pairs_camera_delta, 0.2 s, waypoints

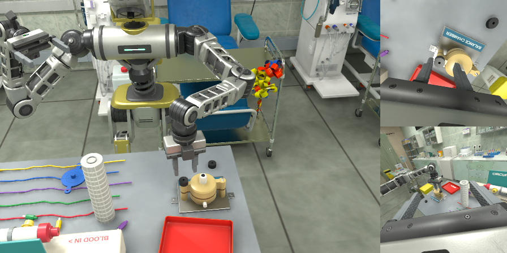R -415 -207 1047, 77 48 -42, -63 47 -62, 110. L -14 126 1055, 1 79 62, 97 -17 19, 45. Camera 867, -2 -79 -61

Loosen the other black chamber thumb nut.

R: position x=+1 y=+0 z=+0 rotation rx=+0.0 ry=-0.1 rz=-0.1 | L: position x=-5 y=+26 z=+6 rotation rx=-0.1 ry=+20.6 rz=+15.9
